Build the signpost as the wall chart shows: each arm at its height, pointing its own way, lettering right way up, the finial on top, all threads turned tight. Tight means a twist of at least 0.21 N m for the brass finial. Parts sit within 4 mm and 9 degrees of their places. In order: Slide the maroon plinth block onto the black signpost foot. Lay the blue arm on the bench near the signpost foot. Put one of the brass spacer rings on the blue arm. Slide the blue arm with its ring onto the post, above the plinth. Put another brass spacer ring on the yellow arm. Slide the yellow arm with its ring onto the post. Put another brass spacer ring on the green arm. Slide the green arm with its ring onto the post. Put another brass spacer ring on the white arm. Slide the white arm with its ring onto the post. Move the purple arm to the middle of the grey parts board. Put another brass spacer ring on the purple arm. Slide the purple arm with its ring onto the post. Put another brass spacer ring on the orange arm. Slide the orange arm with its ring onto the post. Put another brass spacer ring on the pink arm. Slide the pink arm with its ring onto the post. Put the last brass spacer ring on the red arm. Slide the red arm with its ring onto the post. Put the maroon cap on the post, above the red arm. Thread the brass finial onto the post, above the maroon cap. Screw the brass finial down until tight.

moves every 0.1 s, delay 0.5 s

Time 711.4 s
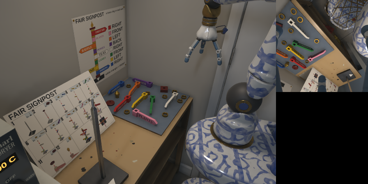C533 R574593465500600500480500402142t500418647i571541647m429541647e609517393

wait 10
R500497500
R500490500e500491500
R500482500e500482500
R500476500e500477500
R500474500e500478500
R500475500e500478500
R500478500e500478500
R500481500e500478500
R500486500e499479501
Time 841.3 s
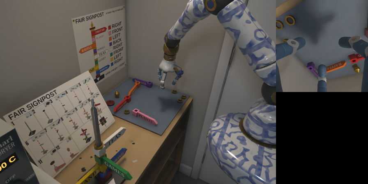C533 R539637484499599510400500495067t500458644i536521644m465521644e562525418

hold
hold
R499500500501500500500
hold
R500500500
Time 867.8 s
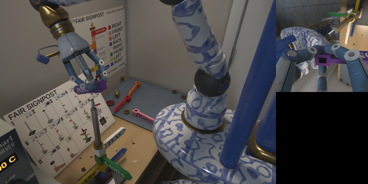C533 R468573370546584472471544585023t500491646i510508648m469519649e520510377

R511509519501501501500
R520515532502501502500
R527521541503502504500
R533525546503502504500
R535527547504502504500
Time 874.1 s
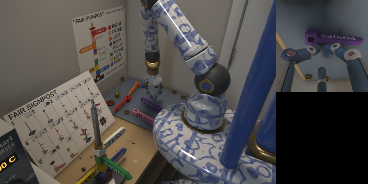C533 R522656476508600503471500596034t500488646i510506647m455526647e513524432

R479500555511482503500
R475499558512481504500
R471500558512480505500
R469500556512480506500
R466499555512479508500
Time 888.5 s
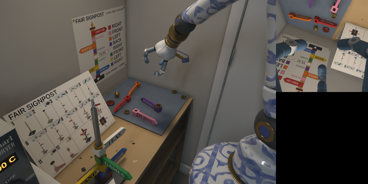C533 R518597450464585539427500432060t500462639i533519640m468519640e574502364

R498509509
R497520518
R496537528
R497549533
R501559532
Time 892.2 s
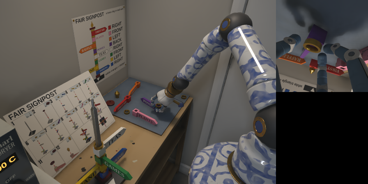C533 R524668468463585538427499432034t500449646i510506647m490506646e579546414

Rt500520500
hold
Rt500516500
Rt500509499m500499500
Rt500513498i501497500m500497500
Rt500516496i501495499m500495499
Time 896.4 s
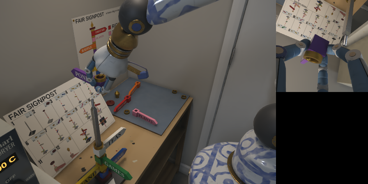C533 R470575372455583533440499420023t500468648i510509647m490509647e575497339

hold
R498504498500500499500
R497509496500501498500
R497512497
R499513499500500499500
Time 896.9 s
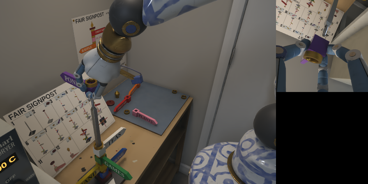C533 R467573363454583532441498419023t500468648i510509647m490509647e574498338

R500515500
R500517500
R500518500
R501519500
R500519500
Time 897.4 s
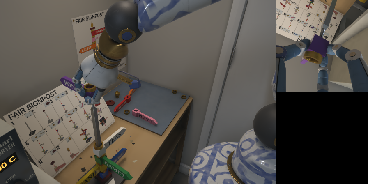C533 R466578362456584532441500419023t500468648i510509647m490509647e570498339

R500521500
R500528500
R500537500
R500546500
R500550500e469510496
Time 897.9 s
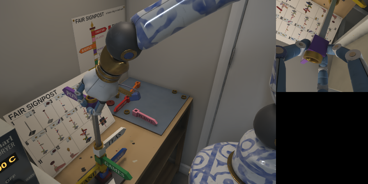C533 R466587362456584532441500419023t500468648i510509647m490509647e568499340

R500550500
R500545500
R501534500
R501522500
R500511500
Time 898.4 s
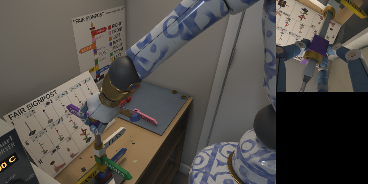C533 R466606362456584532441500419023t500468648i511509647m490509647e559501341

R500503500
hold
hold
Rt500501499i500498500m500498500
R501499501i500499500m500499500
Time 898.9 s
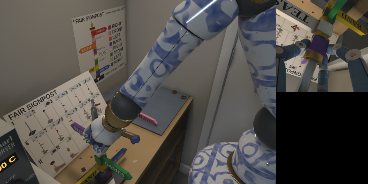C533 R467624362456584532441500419023t500468648i511509647m490509647e544507337

Rt500501500i501500500m499500500
R501499501t500500501i502500500m499500500
R501499501t500499500m498500499
R504497500t500498500i503500499m497500499
R513490492t500491500i505500495m495501495
R523482484t500482500i515505491m485505491
R528478483500501500500t500477499i521508488m476509487
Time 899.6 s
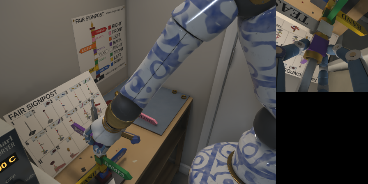C533 R467624362456584532441500419026t500467648i511510647m490510647e544507336

R526481487500502499500t500482499i520510500m479510499
R515489493500502499500t500491499i514508506m487507506
R506496497t500498499i506504507
Rt500502500
Rt500503500m501499501
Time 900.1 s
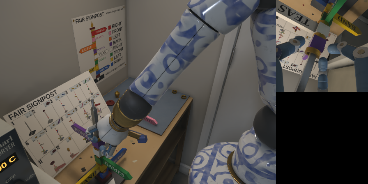C533 R473619358456584532441499419047t500453648i520512640m480513640e550504336

Rt500504500
Rt500504500
R505497501499502500500t500506499i495497493m505497493
R514493502499506499500t500510500i491495489m509495489
R519493509498511498500t500512497i496498494m504498494
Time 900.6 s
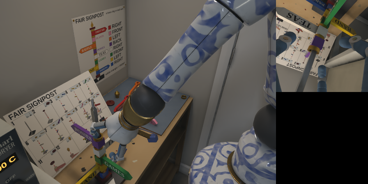C533 R479615355457584533439500421080t500441647i537521644m463521644e559501336

R519498519498517497500t500512494i497498495m504498495
R516506534497524497500t500512490i498499497m502499497
R516514548495531496500t500511489i500500499m500500499
R518519557494535496500t500510496i493496496m507496496
R522521562494537497500t500498501i500500499m500500499
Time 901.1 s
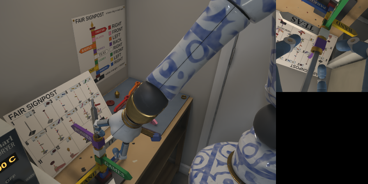C533 R484613357461585535433499426060t500454646i529517635m471517635e563500336

R527521562494538498500t500499500
R531521560493539499500t500502498i498498499m502499499
R536522558493539500500t500502496i501500501m499501501
R540522555494538501500
R544521552494538502500
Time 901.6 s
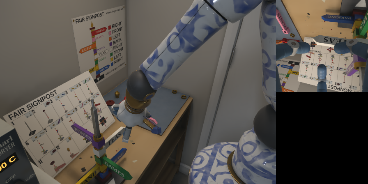C533 R493619379485590541406500466043t500470636i525515632m475514632e557502340

R547521549494538503500i501501500
R551521546495537504500m499500500
R554521542496537505500
R557520538496537506500
R560520534496537506500
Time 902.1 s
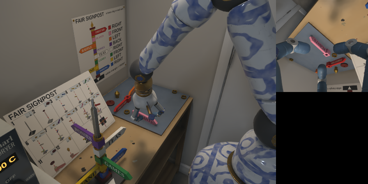C533 R511631409512595530407501535046t500469633i526515633m474515633e545509355

R562521530498537506500
R564521525499538507500
R566521521500537507500
R568520516500536507500
R566520512501535507500
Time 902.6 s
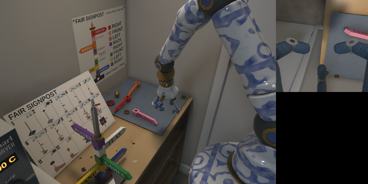C533 R539642431517598509451501587047t500469633i527516632m473516633e547517377

R563519507502534506500
R552515503502528505500
R537510500502520503500
R521506499502511501500
R509502500
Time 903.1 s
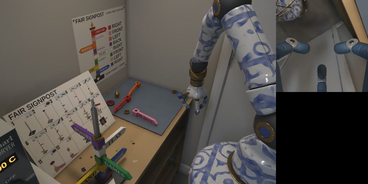C533 R573654443507600498516501599047t500469633i527516632m473516633e564524396

R502500500
R500500500500500500500
hold
B502499500
B507495500
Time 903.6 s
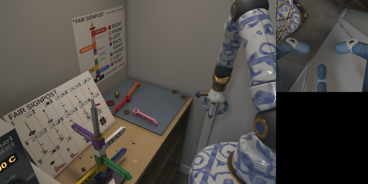C533 R593660444500600499552500585047t500469633i527516632m473516633e580528403

B515489500
B524484499
B531479499
B537475499
B541471499
B545469499
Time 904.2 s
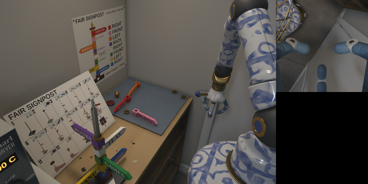C533 R592660446500600500552500585047t500469633i527516632m473516633e580529404

B546468499
B546468499
B544469499
B540472499
B535476499
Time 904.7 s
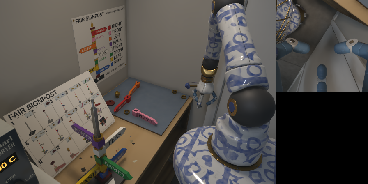C533 R583660467500600500552500585047t500469633i527516632m473516633e572529423

B529480500
R500499499 B522485500
B513491500
hold
hold
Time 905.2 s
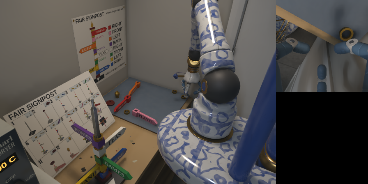C533 R572660494501600499553500585047t500469633i527516632m473516633e559529453

hold
hold
hold
hold
R501510503
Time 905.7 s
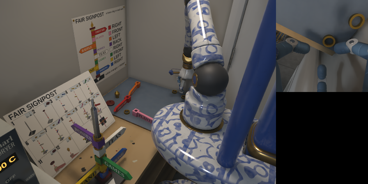C533 R569660501501600499553500585047t500469633i527516632m473516633e556528459

R502521505500499500500
R502532505
R501536504
R500531502
R500521500
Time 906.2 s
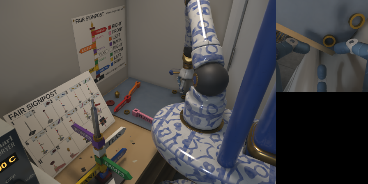C533 R569660501500600500553500585047t500469633i527516632m473516633e556528459

R500510500
R500503500501500500500
hold
hold
Rt500502500i498499500m502499500
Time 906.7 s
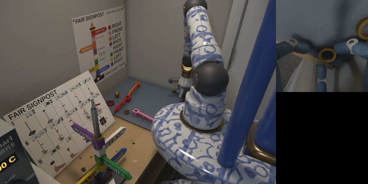C533 R569676503500600499552501585047t500469633i527516632m473516633e558540467

Rt500507500i493496500m507496500
Rt500510500i490494500m510495500
Rt500511500i491495500m510495500
Rt500501499i499499499m502500499
Rt500500498i496499496m505498496
Rt500501497i492497494m508497494
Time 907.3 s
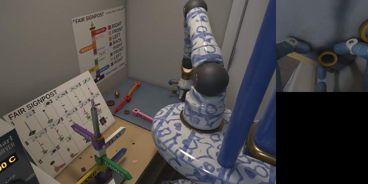C533 R569677503501600500552500585045t500470633i526515632m473515632e558542468

Ri492497495
hold
Rm507498497
hold
hold
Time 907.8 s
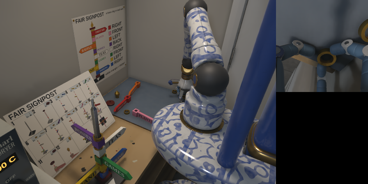C533 R569677503501600500552500585031t500479631i522510631m478511631e558542468

Ri493499497
hold
hold
hold
hold
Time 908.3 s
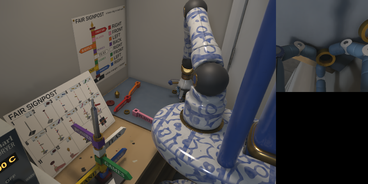C533 R569677503500600500552500585029t500481629i522509631m478510631e559542468

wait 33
R500498499
R499489499
R497479497
R491474491
R484474484500499500500
R477478483500495500500
R472482486499489500500
R469487497499481500500
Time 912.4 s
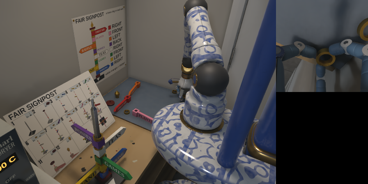C533 R569674503500600500552500585029t500481629i522509631m478510631e558540467

R468490509499473500500
R466492521499465500500
R462494528500459500500
R457495532500457500500
R454495533500456500500
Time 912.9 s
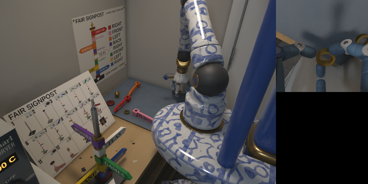C533 R557662496501600500538499593029t500481629i522509631m478510631e550528458

R450496534500456501500
R448497535500457501500
R447499537500460500500
R447502538501463500500
R452504537501469501500
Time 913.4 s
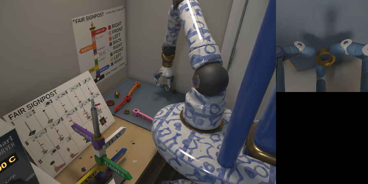C533 R538659508501600500475500597029t500481629i522509631m478510631e545531460

R459505534501476501500
R470505527501485501500
R482505519501492501500
R492502509
R497501503501499500500
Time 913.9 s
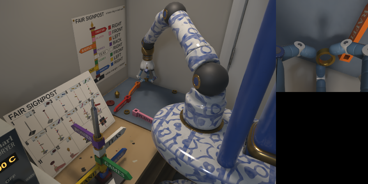C533 R511659527501600499416501554029t500481629i522509631m478510631e538545467

hold
hold
hold
hold
R500499501
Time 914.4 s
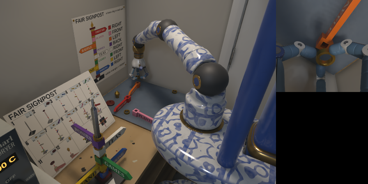C533 R500661537501600500407501536029t500481629i522509631m478510631e532563471

hold
hold
hold
hold
hold
hold
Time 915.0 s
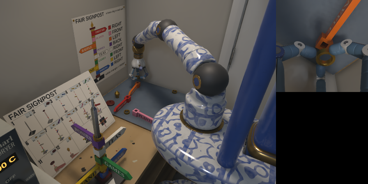C533 R499661537501600500407501536029t500481629i522509631m478510631e532563471

R500510500
R501520500
R501523500
R500518499
R500510499
R500503500
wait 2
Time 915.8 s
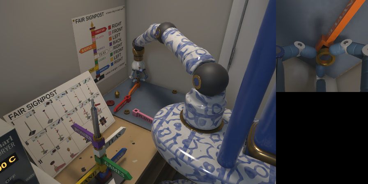C533 R500666537501600500407501536029t500481629i522509631m478510631e531567472

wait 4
R500500500t500499501i494500498m506500498
Rt500495502i498502500m501502500
Rt500490503i503505501m497505501
R500498500t500490502i505506501m495505501
R499488500501500500500i505505501m495505501
R498478500504500499500m497502501
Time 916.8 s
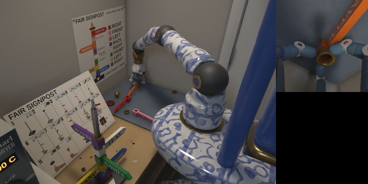C533 R500670537501600500407501536029t500481629i522509631m478510631e531570472

R495478500511501496500
R492485500519501492500
R488490500527501488500
R486492500531501487500
R487494500527501489500
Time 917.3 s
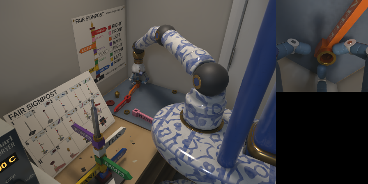C533 R500668537501600500407500536044t500470632i526515632m474515632e531568472

R490495500520501492500
R495497500511500495500
R498499500505500497500
hold
hold
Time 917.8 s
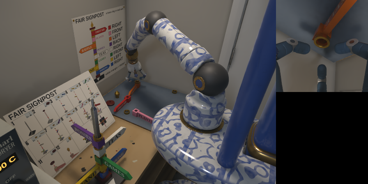C533 R496661538514592536407500537047t500469632i527516632m473516633e515552459

hold
hold
Rt500495504i493496503m507496503
hold
Ri493496503m507496503
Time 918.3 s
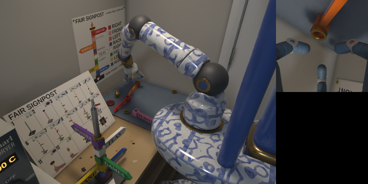C533 R493659539521582552407500538047t500469632i527516632m473516633e502554449

Rt500498502i493495503m508496503
Ri492495502m508496502
Rt500499501i492495502m508496502
Rt500499501i492496502m508495502
Ri492496501m508495501
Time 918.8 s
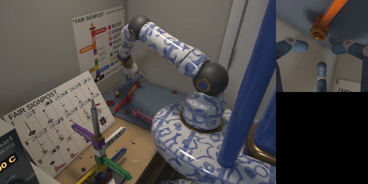C533 R493659539521582553407500538041t500464636i521512636m479512636e502554449

Ri492496501m508495501
Rt500499501i494497502m505497502
Rt500499502i498499503m501499503
Rt500497503i501500504m499501504
R500501500t500496503i503502504m497502504
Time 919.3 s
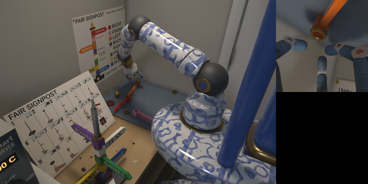C533 R493659539521582553407500538027t500463638i512507639m489507640e502554449

R500508500t500495504
R500516500t500495504i502501502
R500522500t500495503
R500525499t500494502
R502520499t500495501
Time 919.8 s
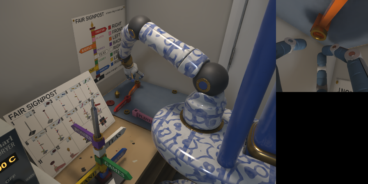C533 R493659539521582553407500538023t500461641i508504644m492504644e502554449

R503513498
R503506499t500498501
hold
hold
hold
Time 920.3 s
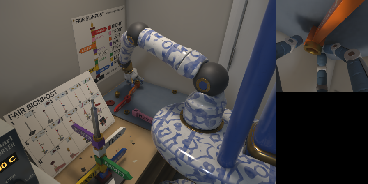C533 R493669539522582552408500538032t500452646i510506647m490506646e500561450

Rt500521500
hold
hold
Rt500510499
Rt500513497i500498499m500498500
Rt500517495i499496499m500496500
